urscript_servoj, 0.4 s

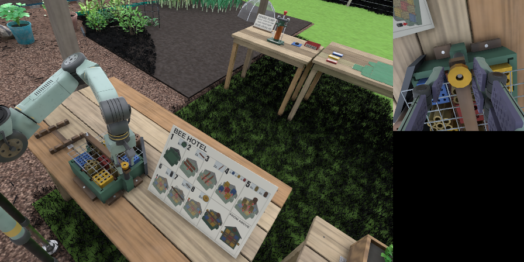R joints -11 111 74 116 64 94 -7, 472 -316 162, 0 0 -100, -98 20 0, 37. Torso joints 609. Base. Camera 207 -786 821, 61 41 -68, 63 -77 10
servoj([-0.2002, 1.9372, 1.2880, 2.0303, 1.1153, 1.6441, -0.1278])
rq_move(176)
set_torso([0.609])
set_base([0.000, 0.000, 0.0000])

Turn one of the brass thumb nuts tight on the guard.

servoj([-0.2052, 1.9429, 1.2904, 2.0348, 1.1108, 1.6384, -1.0250])
set_torso([0.610])
set_base([0.000, 0.000, -0.0001])
